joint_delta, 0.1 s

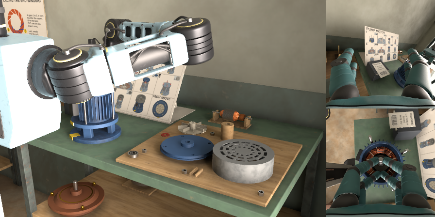R joints 107 44 -95 122 -72 55 -99, 387 8 180, 5 56 -83, 100 -9 0, 5, tips 19 -10 130, 19 12 130, -19 5 130, -19 -7 130. L joints -1 22 55 127 -81 85 -108, 411 366 264, 80 -60 -7, -55 -77 31, 112, tips 19 66 131, 19 -66 131, -19 -66 131, -19 66 131. Torso joints 633. Base. Camera -441 -784 472, 80 51 -32, 54 -84 -1

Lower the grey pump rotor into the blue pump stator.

R501498501498502503500507t500495500i500504500m500505500r500495500 L500501500500500500501500 B500500500
